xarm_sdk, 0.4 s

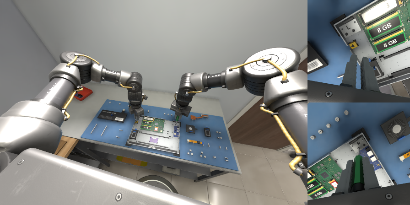R 535 -44 121, 0 0 -100, -29 -96 0, 16. L 482 228 98, -8 7 -99, -62 -79 0, 9. Base. Head 14 48. Camera 127 19 690, 65 16 -74, 24 -97 0
right.set_servo_cartesian([534.6, -44.1, 121.2, 179.8, 0.1, -16.7])
right.set_gripper_position(121)
left.set_servo_cartesian([481.6, 227.7, 97.9, -180.0, 6.0, -38.2])
left.set_gripper_position(70)
base.move(0.0, 0.0, 0.0)
head.move(13.9, 47.9)

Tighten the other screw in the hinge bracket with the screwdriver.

right.set_servo_cartesian([534.2, -43.5, 121.9, 179.8, 0.2, 35.8])
right.set_gripper_position(0)
left.set_servo_cartesian([481.4, 228.0, 98.3, -179.9, 6.0, -38.2])
left.set_gripper_position(74)
head.move(13.8, 47.9)
